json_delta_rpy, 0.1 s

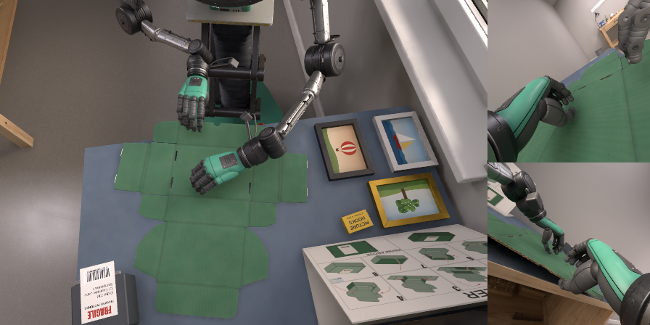R 442 -51 865, 72 1 -69, 69 1 72, 39, tips 14 17 125, 21 71 126, 4 72 126, -12 72 121, -27 74 109. L 600 -24 842, 24 -49 -84, -37 75 -54, 12, tips 15 -37 122, 21 -64 125, 4 -64 125, -12 -65 122, -28 -67 109. Base. Camera 881 112 1626, -40 -3 -92, -8 100 0

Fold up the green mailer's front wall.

{"right": {"position": {"x": 6.6, "y": -0.1, "z": 6.1}, "rotation": {"roll": -0.2, "pitch": 0.8, "yaw": 0.2}, "grip": 0.26}, "left": {"grip": 0.27, "thumb": {"thumb_x": -0.3, "thumb_y": 1.9, "thumb_z": 0.2}}}
